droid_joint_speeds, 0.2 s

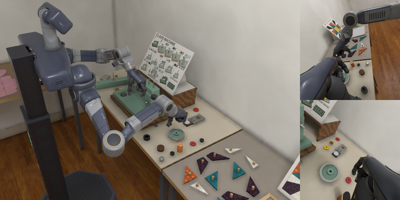R joints -97 -66 100 94 74 -61 -2, 501 -378 953, 3 11 -99, 99 16 5, 32, tips 16 14 108, 16 79 109, 7 44 74, -10 40 66, -21 39 59. L joints 0 77 -66 91 71 -72 26, 378 -187 1068, -18 -16 -97, -45 89 -6, 44, tips 15 -4 126, 16 -81 115, 6 -44 74, -10 -40 66, -22 -39 60. Torso joints 590. Base. Camera -243 -1283 1879, 45 70 -56, 84 -54 1

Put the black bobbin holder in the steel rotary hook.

[0.00, 0.00, 0.00, 0.00, 0.00, 0.00, -0.01, 0.66, 0.000, 0.000, 0.000, 0.000, 0.000, 0.000, 0.000, 0.000, 0.000, 0.000, 0.000, 0.000, 0.000, 0.000, 0.000, 0.06, -0.46, -0.42, 0.05, -0.76, 0.45, 0.52, 0.56, 0.001, -0.018, -0.019, 0.000, 0.009, -0.013, 0.000, 0.000, 0.000, 0.000, 0.000, 0.000, 0.000, 0.000, 0.000, 0.000, 0.000, 0.000, 0.00]
